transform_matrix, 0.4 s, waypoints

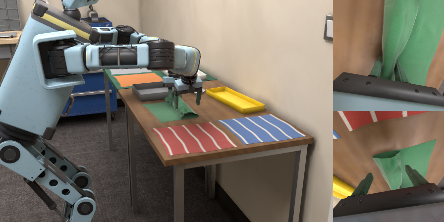R 577 -104 839, 6 31 -95, -100 1 -6, 90. L 573 52 799, -6 -18 -98, -100 0 6, 31. Base. Camera 9 -1609 1381, 28 90 -34, 95 -30 -1
right matrix: 0.013 -0.998 0.063 0.577 -0.952 0.007 0.305 -0.104 -0.305 -0.064 -0.950 0.839; gripper: 0.090
left matrix: 0.009 -0.998 -0.062 0.573 -0.985 0.002 -0.175 0.052 0.175 0.063 -0.983 0.799; gripper: 0.031
base: 0.000 0.000 0.000

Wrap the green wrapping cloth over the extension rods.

right matrix: -0.023 -0.999 -0.036 0.581 -0.935 0.009 0.356 -0.093 -0.355 0.042 -0.934 0.816
left matrix: 0.007 -0.998 -0.065 0.573 -0.985 0.005 -0.175 0.052 0.174 0.066 -0.982 0.799; gripper: 0.025
